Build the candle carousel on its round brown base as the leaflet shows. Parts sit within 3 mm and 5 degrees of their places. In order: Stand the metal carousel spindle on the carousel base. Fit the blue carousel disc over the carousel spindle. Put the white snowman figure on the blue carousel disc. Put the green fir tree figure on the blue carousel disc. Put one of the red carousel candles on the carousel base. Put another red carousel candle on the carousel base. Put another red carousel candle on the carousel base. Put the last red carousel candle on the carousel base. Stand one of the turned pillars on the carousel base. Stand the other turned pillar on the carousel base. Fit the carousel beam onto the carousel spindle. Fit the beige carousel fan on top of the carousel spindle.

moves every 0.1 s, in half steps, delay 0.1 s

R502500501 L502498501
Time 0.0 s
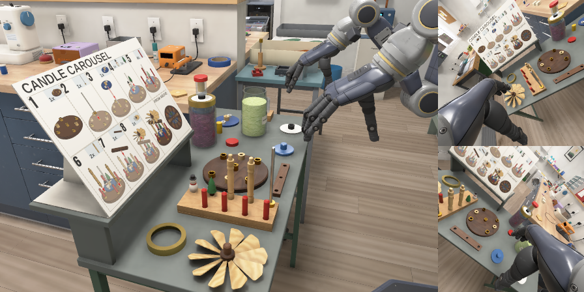C528 R562587495500600500403500524096t515488623i521606624m504606625r487607622l472604602e639593487 L553576402500600500597500476096t515512623i521394624m504394625r487393622l472396602e608570339

hold
Li501500500r500511501l500502501
R504498501 Li502500500m501500500r500542494l502524507
Lm502500500r502564467l506554496
Li502500500r503552448l507561468
Lr502524456l504538454
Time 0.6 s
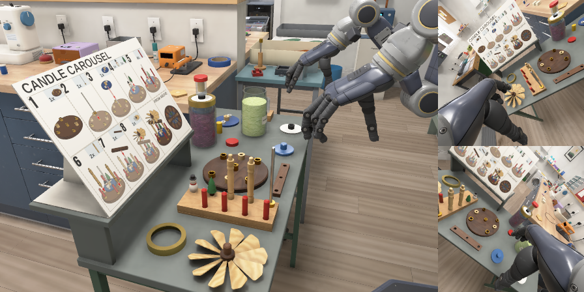C528 R562587495500600500403500524096t515488623i521606624m504606625r487607622l472604602e639593487 L553576402500600500597500476096t515512623i523394624m505394625r488449603l476437606e608570339

Ll502512463
Lr500500495l500500483
Lt500499500i500501500m500501500r500499495l501500494
R514500510500496500500 L509508505502496501500t500491501i500512501m500509500
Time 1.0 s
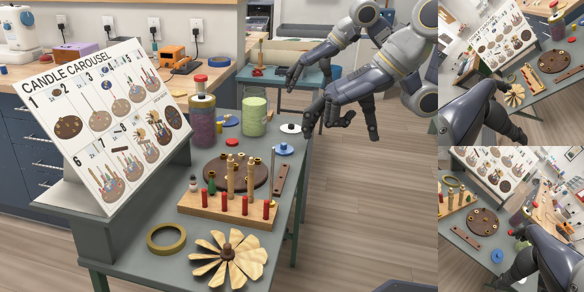C528 R562587495500600500403500524096t515488623i521606624m504606625r487607622l472604602e639593487 L553576402500600500597500476096t515512623i524395624m506394625r490461570l478461561e608570339

R534500527500492500500 L515524511506490500500t500489501i500515501m500512500
R544500534499490502500 L522536517511486497500t500485501i500513500m500512500
R544500534499490502500 L529544521515482498500t500487500i500512500m500512500
R530500524500492500500 L527542521515482500500t500487500i500512500m500512500
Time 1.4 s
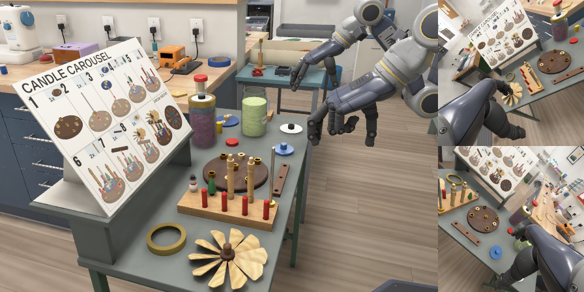C528 R568587500499600500402499518096t515488623i521606624m504606625r487607622l472604602e645594488 L556582405501600507599500484075t515498624i524410625m506407625r490460566l479461559e617578343

R514500510 L522534517511486499500t500486500i500513500m500512500
R504500501 L514520510507492498500t500487500i500512500m500512500
L505508504502496499500t500489500i500510500m500512500
Lt500492500i500505500m500511500
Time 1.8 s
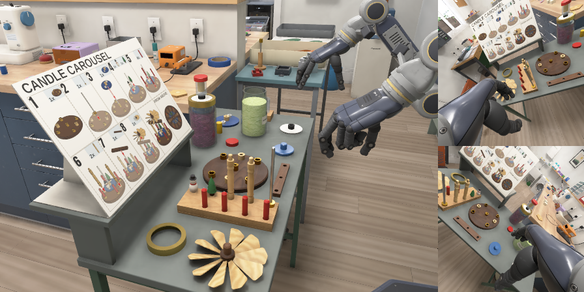C528 R571587502500600500401500516096t515488623i521606624m504606625r487607622l472604602e645594489 L560589409501599514600500493043t515482624i524426625m506422625r490460566l479461559e624583347

Lt500498500i500503500m500505500
Lt500497500m500503500
Lt500497499i500503499m500502499
Lt501489498i499507499m500506498r500500497l500499498
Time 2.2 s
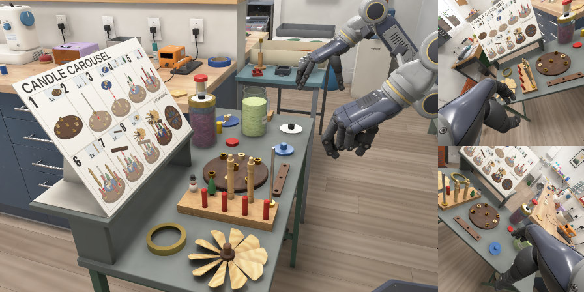C528 R571587502500600500401500516096t515488623i521606624m504606625r487607622l472604602e645594489 L560589409501599514600500493032t515477624i524430625m506430625r490460566l479461559e624583347

R504498501 L504498499t500497500i500502500m500502500r500500499l500499500
Lt501492498i499503499m500504499r500500498l500500499
Lt499505501i500496501m501497501r500500501l500500501
hold
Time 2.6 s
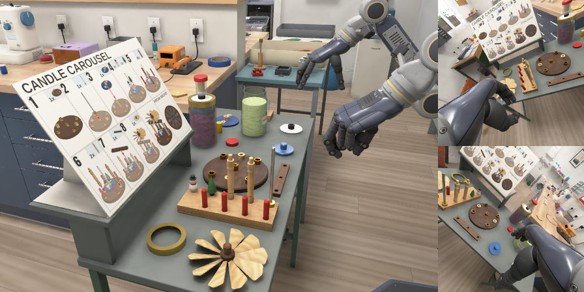C528 R571587502500600500401500516096t515488623i521606624m504606625r487607622l472604602e645594489 L560589408501599514600500493020t516469623i523434624m506434624r490460565l479461558e624583347

hold
Lr500500501 B501500500
B508497500
B520492500
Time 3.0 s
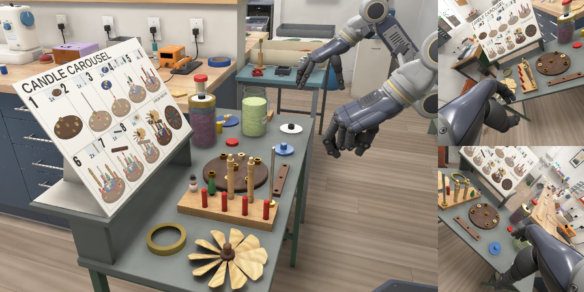C528 R571587502500600500401500516096t515488623i521606624m504606625r487607622l472604602e644594489 L560588409501599514600500493029t515475624i523431626m507431625r490460566l478461559e623583348

L496500505 B533486500
B543483500
B548481501
B549480501
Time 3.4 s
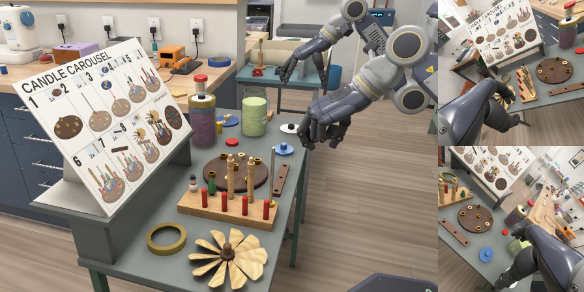C528 R555587514500600500401500516096t515488623i521606624m504606625r487607622l472604602e629594500 L544589420501599514600500493029t515475624i523431626m507431625r490460566l478461559e607583359

B547481500
B540484500
B529489500
B516494500
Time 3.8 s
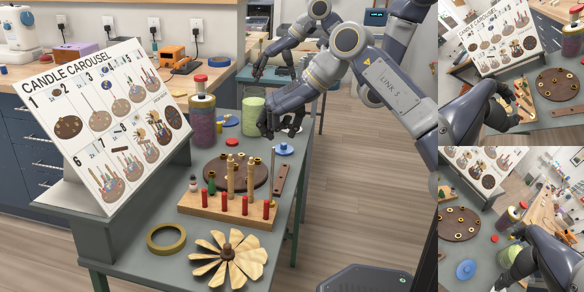C528 R539588525500600500401500515096t515488623i521606624m504606625r487607622l472604602e613594511 L528589432501599514600500494029t515475624i523431626m507431625r490460566l478461559e592583370

hold
hold
hold
hold
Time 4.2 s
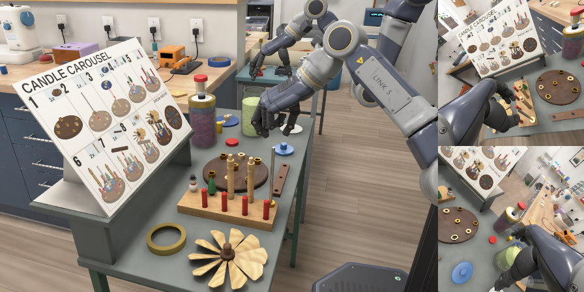C528 R539587525500600500401500515096t515488623i521606624m504606625r487607622l472604602e613595512 L528588432501599514600500494029t515475624i523431626m507431625r490460566l478461559e591583371

hold
hold
hold
R506498500
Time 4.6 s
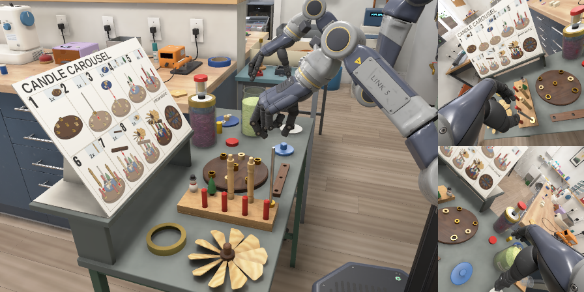C528 R538587526500600500401500516096t515488623i521606624m504606625r487607622l472604602e612594512 L527589432501599514600500493029t515475624i523431626m507431625r490460566l478461559e591583371

hold
hold
L502520501
L502536501
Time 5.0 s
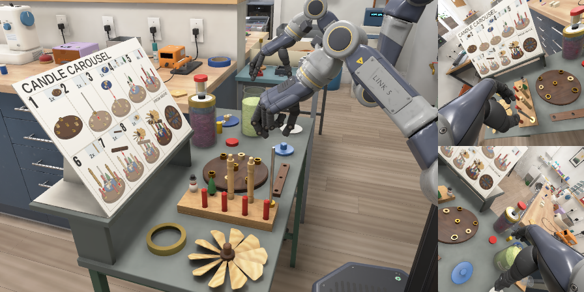C528 R538587526500600500401500515096t515488623i521606624m504606625r487607622l472604602e612594512 L528590432501599514600500494029t515475624i523431626m507431625r490460566l478461559e593584371

L504524501
L504506501
L502500501
hold
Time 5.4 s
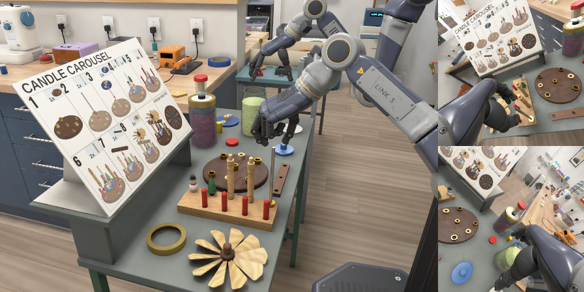C528 R538587526500600500401500515096t515488623i521606624m504606625r487607622l472604602e612594512 L528594432501599514600500494029t515475624i523431626m507431625r490460566l478461559e596585372

hold
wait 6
L502516501t500495500i500506500m500505500
L502532501
L502536501t500495500i500506500
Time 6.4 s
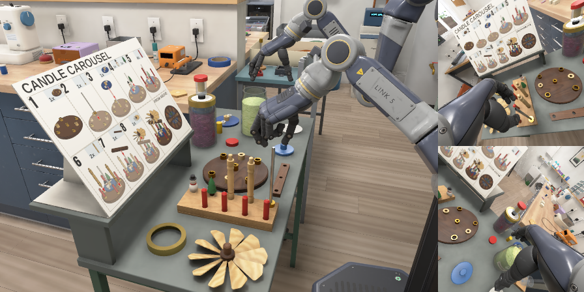C528 R538587526500600500401500515096t515488623i521606624m504606625r487607622l472604602e612594512 L528596432501599514600500494025t515473624i523434626m507433625r490460566l478461559e599585372

L502532501t500496500i500506500m500505500
L502520501t500496500i500506500m500505500
Lt500496500i500506499m500505500
Lt500496500i500507499m500505500
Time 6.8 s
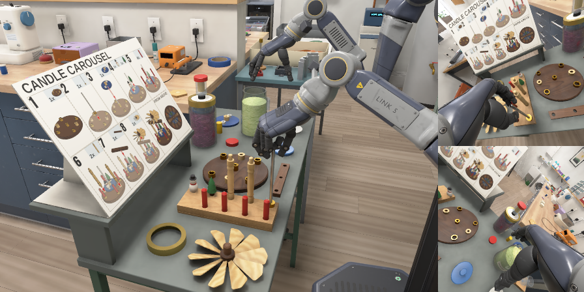C528 R538587526500600500401500515096t515488623i521606624m504606625r487607622l472604602e612594512 L527602432501599514600500494013t515468624i523441626m507439625r490460566l478461559e603585372

L502498501t500496500i500506500m500505500
Lt500496500m500505500
L502498501500502500500t500496500i500504500m500505500
Lt500495500m500505500
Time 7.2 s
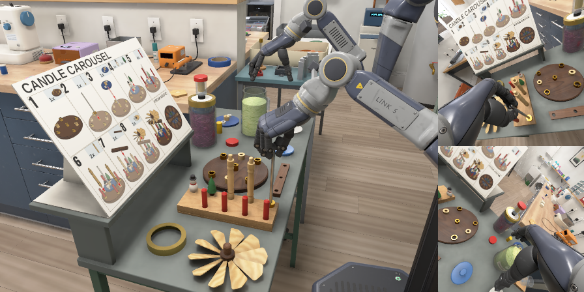C528 R538587526500600500401500515096t515488623i521606624m504606625r487607622l472604602e612594512 L527602432501599514600500494003t515464624i524447626m507444625r490460566l478461559e602585372

Lt500498499i500502499m499501499
Lt500497499i499502499r500500498l501500499
Lt500497498r500500497l501500498
Lt500495499i499503500m500503500
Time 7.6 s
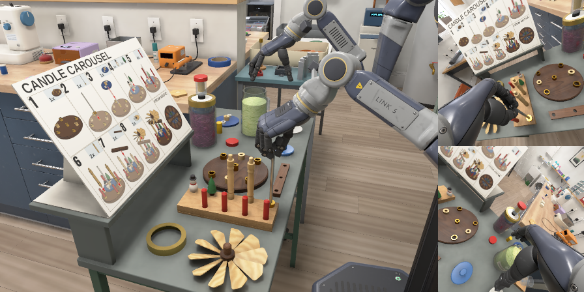C528 R538587526500600500401500515096t515488623i521606624m504606625r487607622l472604602e612594512 L527602432501599514600500493000t515463624i524449625m506446625r490460565l479461559e602585371

L504496501i500504499r500500497l500500498
L504480501
L502464501
L501454502
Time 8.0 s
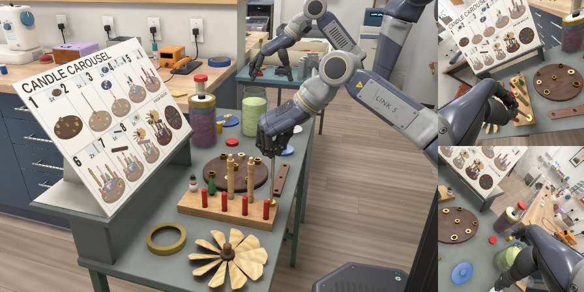C528 R538587526500600500401500515096t515488623i521606624m504606625r487607622l472604602e612594512 L527600432501599514600500493000t515462625i524451625m506447626r490460562l479460556e601585372

L498452506500502500500
L489460530500506500500
L477472556500506500500e409482512
L467484576500506500500e397476521
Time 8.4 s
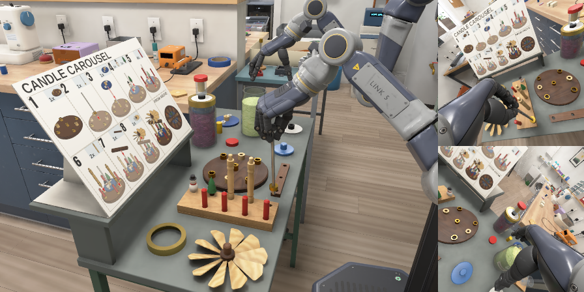C528 R538587525500600500401500516096t515488623i521606624m504606625r487607622l472604602e612594512 L525590436502599514599500490000t515462625i524451625m506447626r490460562l479460556e585584374

L462490585499504502500e400476533
L463494589499506502500e408474543
L462494591e417472548
L463496589502506501500e426470551
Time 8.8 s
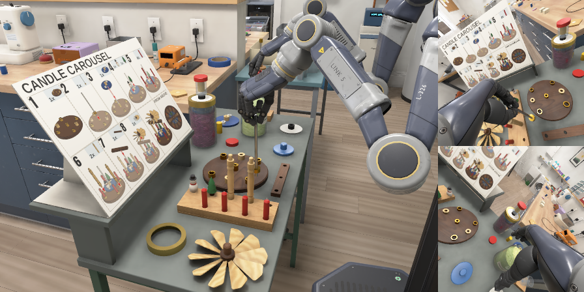C528 R538587526500600500401500516096t515488623i521606624m504606625r487607622l472604602e612595512 L518589452502599513599500487000t515462625i524451625m506447626r490460562l479460556e569579380

L466496584e438472552
L469500574501504502500e452476548
L473504561501504502500
L483512541499506502500
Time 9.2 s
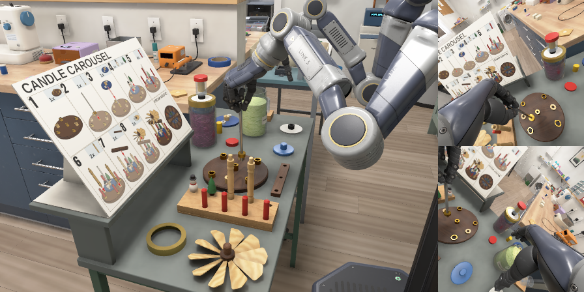C528 R538587526500600500401500516096t515488623i521606624m504606625r487607622l472604602e612594512 L509588473503599513599500483000t515462625i524451625m506447626r490460562l479460556e553572394

L491520522
L498522508502502501500
L502520501502502501500
L502512499
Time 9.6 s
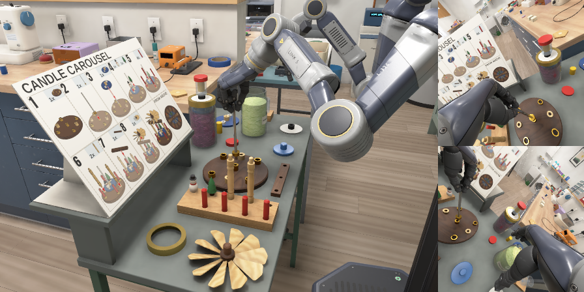C528 R538587526500600500401500515096t515488623i521606624m504606625r487607622l472604602e612595512 L507592477503599513598500480000t515462625i524451625m506447626r490460562l479460556e553573396

hold
hold
L502498499
hold
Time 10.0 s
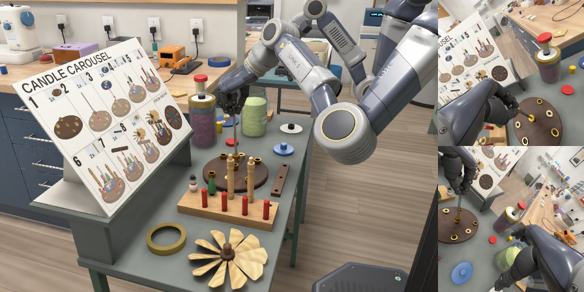C528 R538587526500600500401500515096t515488623i521606624m504606625r487607622l472604602e612594512 L507594477503599513598500480000t515462625i524451625m506447626r490460562l479460556e554574395

hold
hold
hold
hold
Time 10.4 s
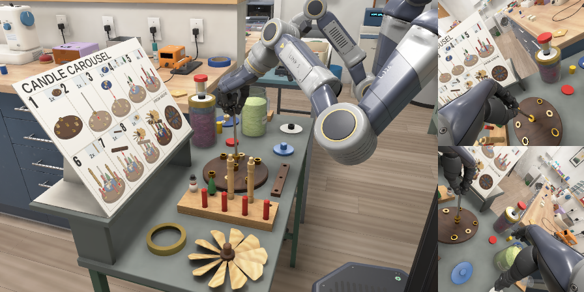C528 R538587526500600500401500515096t515488623i521606624m504606625r487607622l472604602e612594512 L507594477503599514598500480000t515462625i524451625m506447626r490460562l479460556e554574395

hold
L499500498
L497502497
L497504497
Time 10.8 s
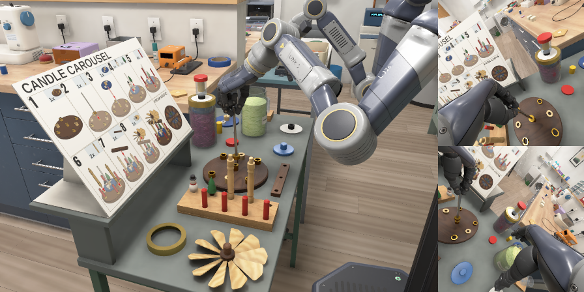C528 R538587526500600500401500515096t515488623i521606624m504606625r487607622l472604602e612594512 L506594477503599513598500480000t515462625i524451625m506447626r490460562l479460556e554574395

L497504497
L499504498
L502504501
L504506501
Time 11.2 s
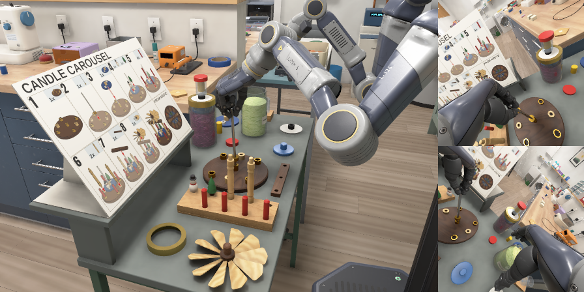C528 R538587526500600500401500515096t515488623i521606624m504606625r487607622l472604602e612594512 L505595477503599513598500480000t515462625i524451625m506447626r490460562l479460556e554574395

L505506504
L504504501
hold
L502498499
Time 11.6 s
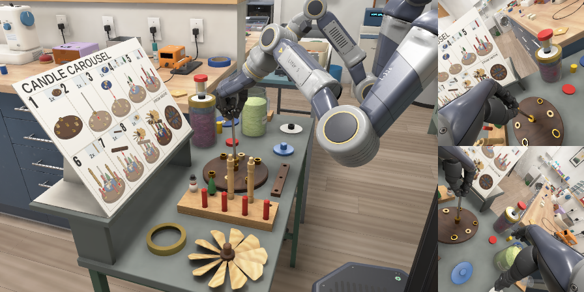C528 R538587526500600500401500515096t515488623i521606624m504606625r487607622l472604602e612594512 L506597477503599513598500480000t515462625i524451625m506447626r490460562l479460556e555575395

hold
L504498501
L507500504
L510504507
L510508507
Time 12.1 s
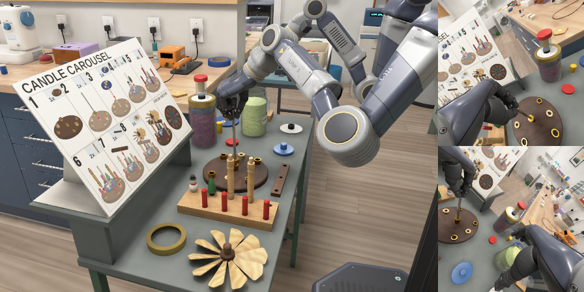C528 R538587526500600500401500515096t515488623i521606624m504606625r487607622l472604602e612594512 L507597478503599514598500480000t515462625i524451625m506447626r490460562l479460556e555575395

L508508507
L505508504
L504508501
hold
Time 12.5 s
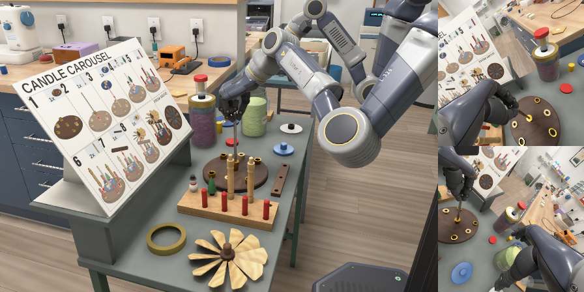C528 R538587526500600500401500515096t515488623i521606624m504606625r487607622l472604602e612594512 L508599479503599513598500480000t515462625i524451625m506447626r490460562l479460556e556576396

L502502499
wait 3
Rr500499500
Ri501500500m501500500r500480501l501492504
Ri502500500m502500500r501448487l503463506
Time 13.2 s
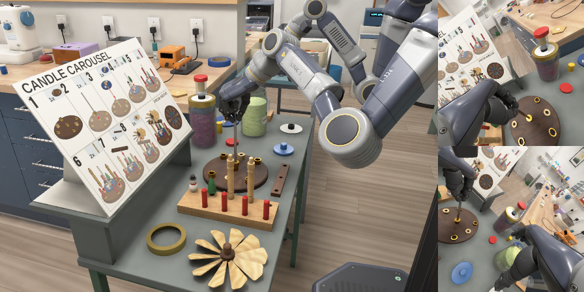C528 R538587526500600500401500515096t515488623i521606624m504606625r487606622l472604602e612594512 L508599479503599514598500480000t515462625i524451625m506447626r490460562l479460556e556576396

Rr502437457l507439486
Ri502500500r502458447l506446460
Rr502485460l505473455
Rr501499487l501496473
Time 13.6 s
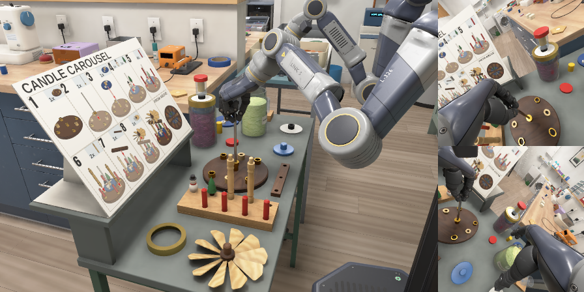C528 R538587526500600500401500516096t515488623i523605624m506606625r489540576l479539579e612594512 L508599479503599514598500480000t515462625i524451625m506447626r490460562l479460556e556576396

Rr500500498l500500491
R499500504t500504501i500493501m500496500r500500497l500500495 Lr500499500
R484500526495506503500t500512501i500485501m500488500 L502500499t500499499i500497501m500499499
R465500554493512504500t500511501i500486501m500488500 Lt500504500i500491501m500494499r500500502l500500502
